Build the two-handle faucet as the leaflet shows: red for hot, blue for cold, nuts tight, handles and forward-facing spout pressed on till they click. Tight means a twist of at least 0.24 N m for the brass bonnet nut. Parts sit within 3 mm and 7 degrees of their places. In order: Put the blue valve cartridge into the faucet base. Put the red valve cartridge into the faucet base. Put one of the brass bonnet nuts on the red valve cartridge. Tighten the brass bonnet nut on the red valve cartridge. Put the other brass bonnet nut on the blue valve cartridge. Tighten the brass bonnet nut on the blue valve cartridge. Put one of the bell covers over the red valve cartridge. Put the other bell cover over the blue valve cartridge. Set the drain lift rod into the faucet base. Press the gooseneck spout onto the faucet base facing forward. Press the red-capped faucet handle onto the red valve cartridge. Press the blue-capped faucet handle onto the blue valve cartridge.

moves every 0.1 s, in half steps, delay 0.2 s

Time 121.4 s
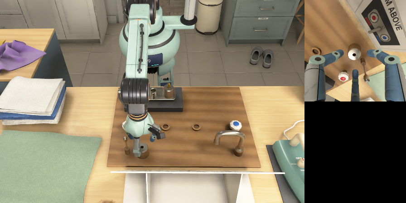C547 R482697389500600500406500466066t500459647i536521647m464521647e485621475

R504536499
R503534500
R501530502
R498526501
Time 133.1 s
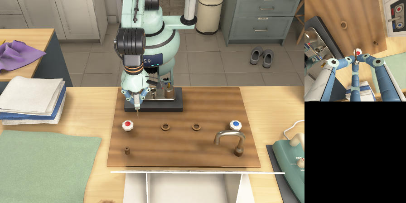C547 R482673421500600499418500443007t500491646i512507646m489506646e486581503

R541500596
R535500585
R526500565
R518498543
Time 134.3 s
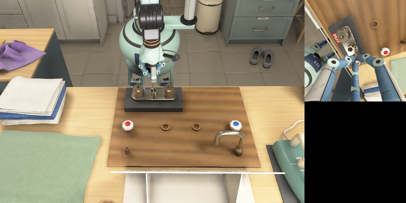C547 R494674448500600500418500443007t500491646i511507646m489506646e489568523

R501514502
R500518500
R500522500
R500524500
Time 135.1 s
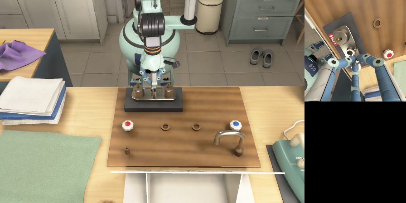C547 R494682448499600498418498443007t500492645i511507646m489506646e490570520

R501502502t500509495i487493492m513493492
R500500500t500499500i499500500m501500500
R500500500t500498500i502501500m498501500
R500496500t500496500i503502500m497502500
R500480500t500488500i509505500m491505500
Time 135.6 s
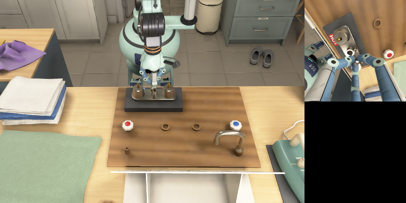C547 R494682448499600498418498443010t500490646i513508646m488507646e490570520

R502458499500498500500t500481500i515509500m485509500
R510440490496494501500i510506500m489506500
R523436481493490500500t500492500
R543456467487482502500
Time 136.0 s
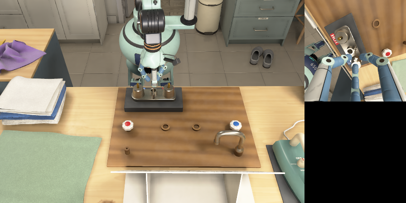C547 R494675448499600498419498442036t500475646i523514646m477513646e490568524

R560478450482474503500t500500501i500500501
R568492444480472502500
R568498444478470503500
R568500447476470504500
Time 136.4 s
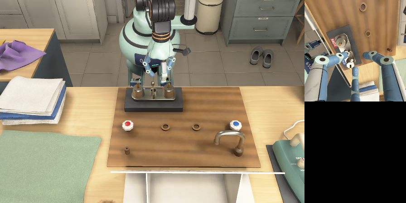C547 R505667439498599487429490431044t500470646i526515646m474515646e493568524

R570502446475470506500
R568502444476472507500
R568502444477472509500
R570502446477472509500
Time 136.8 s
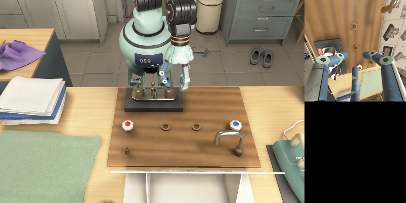C547 R520667427499595470446474420044t500470647i526515647m474515646e498571520

R570502446475472510500
R568502447475472510500
R568502444476474512500
R568504444476474514500
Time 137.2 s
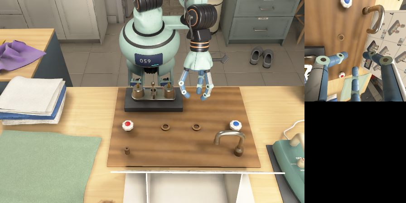C547 R535667414499589454466456417044t500470647i526515647m474515646e504575514

R568508444476474514500
R563516451478478513500
R555524456480482514500
R535530470485486510500
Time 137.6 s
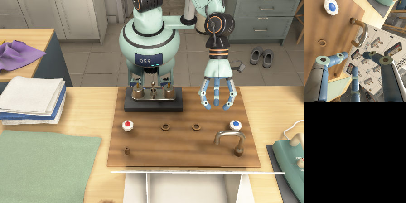C547 R550668402500580440487441421044t500470647i526515647m474515646e512582507

R518532485491492504500
R505520494
hold
R498500501500500500500
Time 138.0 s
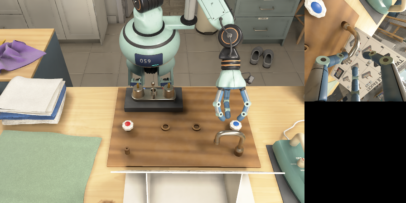C547 R557674396500574433498433426044t500470647i526515647m474515646e517587503

hold
hold
R501512487500502500500
R503524476497504500500
R505530472
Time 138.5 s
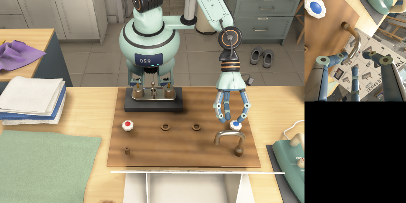C547 R557675396500574433497433426044t500470647i526515647m474515646e517588503

R503528473
R499526478
R500520483
R500510490
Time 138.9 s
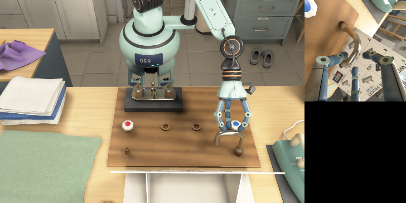C547 R557680390499574432496432426044t500470647i526515647m474515646e519593498

hold
R500500500
hold
Rt500507500i494496500m504498501
Rt500513500i489493500m510495501
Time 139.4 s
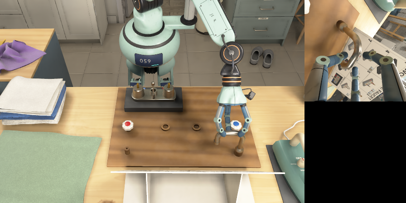C547 R557682388499574432496432427044t500470647i526515647m474515646e519595497

Rt500513499i489493499m510494500
Rt500512499i489493499m511493499
Rt500507497i493495496m507495496
Rt500518490i480486486m520487487
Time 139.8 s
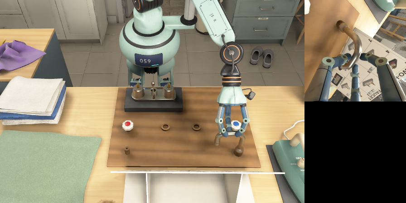C547 R557682389499574432496432427024t500481648i516510648m482511647e519595497

Rt500529481i469479473m530480475
Rt500533477i471478473m528479475
R500496500t500533478i474480474m525480476
R500482500t500532479i474480475
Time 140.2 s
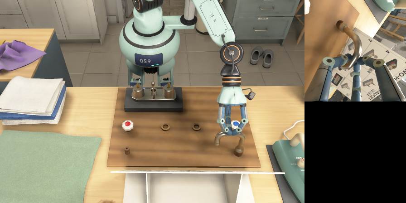C547 R557683388499574432496432426010t500482646i505509642m494509642e519595497

R498464501500502500500
R492454510502506499500
R485450520505510497500
R470450538509520496500i475479475
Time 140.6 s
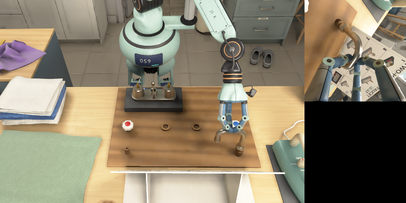C547 R557676389498574433494433426010t500483646i505509642m494510642e518592499

R460448550513528494500
R454448557515532494500
R451452559515536494500
R449462560514536495500
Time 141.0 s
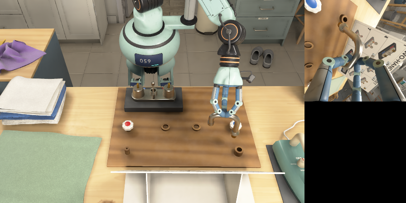C547 R549665399490579440478439424010t500483646i505509642m494510642e514583506

R449470560513538498500
R452478561512538499500
R452484561510538500500
R449490560508538501500
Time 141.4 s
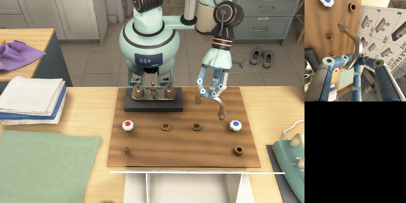C547 R538659413478585452456447427010t500483646i505509642m494510642e510577513

R449494560507538503500
R449496560507540503500
R449498560505540504500
R449500560505538507500
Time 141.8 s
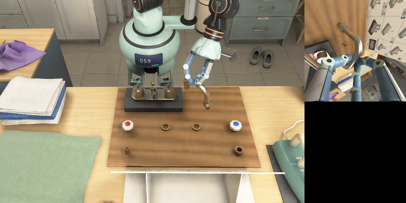C547 R527658426466587464437451440010t500483646i505509642m494510642e507573519

R449500560503538508500
R451502559501540509500
R449504560500540510500
R449506560500538510500
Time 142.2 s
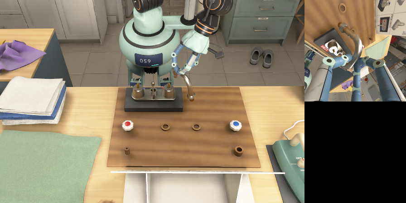C547 R516658440454586477425448459010t500483646i505509642m494510642e504570523

R451508559498536511500
R451510559498536514500
R451512559496536515500
R454512557496534515500
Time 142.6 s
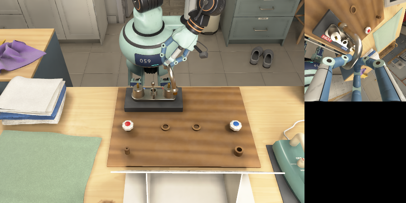C547 R505660453443581490421442481010t500483646i505509642m494510642e502568525

R459512549495530513500
R468510537495522511500
R478506528499516508500
R490502514
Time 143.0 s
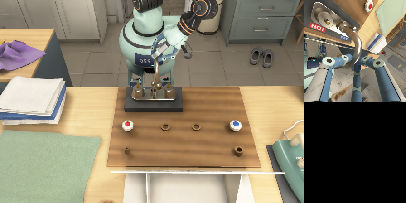C547 R496662464434575501425434500010t500483646i505509642m494510642e500568527

hold
R500500500
hold
R500500500498500501500
R500510497500500503500
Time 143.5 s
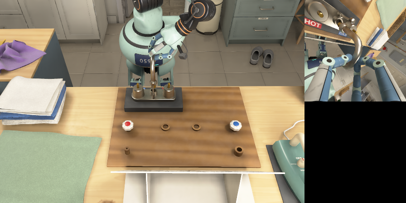C547 R494663466433574503426433503010t500483646i505509642m494510642e500568526

R503520493500498503500
R503518493500498503500
R500514497
R498514501
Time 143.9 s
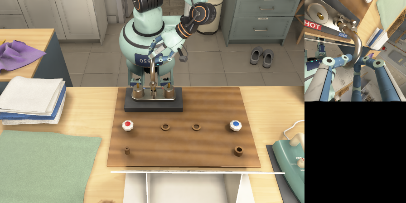C547 R494666465432573502427431503010t500483646i505509642m494510642e502569524

R498514501
R500518500
R501522502
R501518502
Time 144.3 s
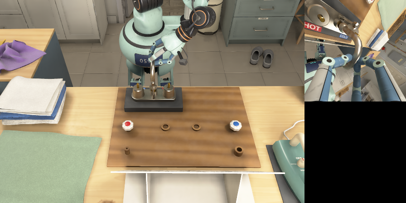C547 R494669465431573502427431503010t500483646i505509642m494510642e503570522

R500512500
R500510500
R500512500
R500514497
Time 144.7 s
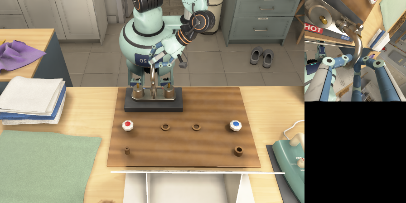C547 R494672466431573503427431503010t500483646i505510642m494510642e504571521

R499516496t500530481
R498514497
hold
hold
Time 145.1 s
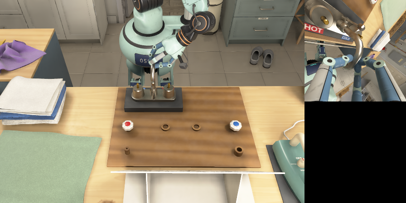C547 R495673466431572502428431503011t500485645i504512642m494512642e504571520

R498508497
R498502497
R498498497
R496494498
R496494498
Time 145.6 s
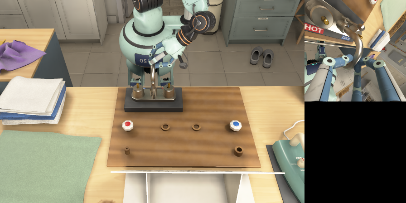C547 R495672465431573502427431503010t500484645i504511642m494511642e504571521

hold
Rt500531480
hold
R497498500t500530480m524481477
Rt500519488i486485486m514488487
Rt500496498i510499500m491501501
Rt500479501i528510505m474512505
Rt500477501i530514505m472513505
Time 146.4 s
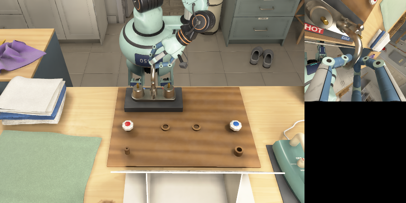C547 R494672465432573502427431503011t500481645i505509641m494509641e504571521

Rt500481501i528512504m476509504
Rt500493500i511505501m489503501
Rt500499500i503500500
Rt500501500
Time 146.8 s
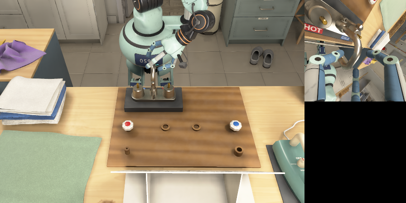C547 R494672465431573502427431503067t500458646i537521647m465520647e504571521

hold
R503498500t500501500
R514486500i499500500
R522472497499500498500
R515460482498500494500
R499456464497502485500
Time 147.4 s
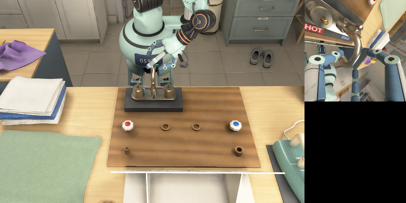C547 R496670465432573502427432503066t500459647i536521647m465520647e504570522

R475468444497504475500
R455484429497506468500
R448494422496506466500
R448498422496506466500
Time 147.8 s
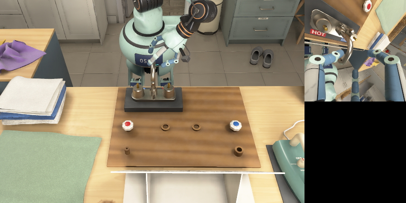C547 R494662456443582502418443506066t500460647i535521647m465520647e498569523

R446500423495506465500
R445502422495506465500
R445510422497506465500
R446522423496506466500
